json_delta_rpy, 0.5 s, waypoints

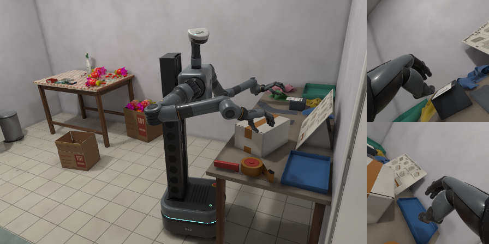R 448 -369 243, 45 21 -87, 79 37 49, 52, tips 17 12 123, 27 81 125, 6 81 124, -16 81 121. L 619 570 127, 86 -22 -45, -44 12 -89, 26, tips 17 -25 123, 25 -68 125, 6 -68 124, -15 -69 121. Base. Camera 383 -1630 820, -24 88 -40, 97 24 -5

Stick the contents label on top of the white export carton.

{"right": {"position": {"x": 0.0, "y": 0.0, "z": 0.1}, "thumb": {"thumb_x": 0.0, "thumb_y": -0.3, "thumb_z": 0.0}, "index": {"index_x": 0.0, "index_y": -0.1, "index_z": -0.4}, "middle": {"middle_x": 0.0, "middle_y": -0.7, "middle_z": -0.5}, "ring": {"ring_x": 0.3, "ring_y": -0.7, "ring_z": 0.0}}, "left": {"position": {"x": 39.6, "y": -12.9, "z": -43.6}, "rotation": {"roll": 0.0, "pitch": 0.1, "yaw": 0.0}, "thumb": {"thumb_x": 0.1, "thumb_y": 0.8, "thumb_z": 0.7}, "index": {"index_x": -0.3, "index_y": 0.3, "index_z": 0.4}, "middle": {"middle_x": 0.0, "middle_y": 0.2, "middle_z": 0.7}, "ring": {"ring_x": -0.4, "ring_y": 0.1, "ring_z": 0.0}}}
